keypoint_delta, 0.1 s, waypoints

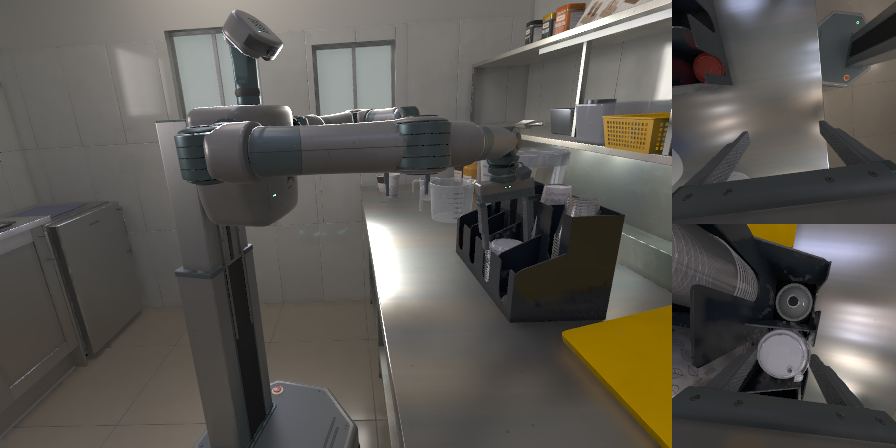R 429 355 901, 12 99 -1, -99 12 3, 96. L 239 297 1295, 0 100 0, -100 0 3, 128. Base. Camera 494, -2 30 95, 100 6 0

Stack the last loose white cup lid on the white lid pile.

R499497500501500500501501501 L499500501502501498502499499 B500500500
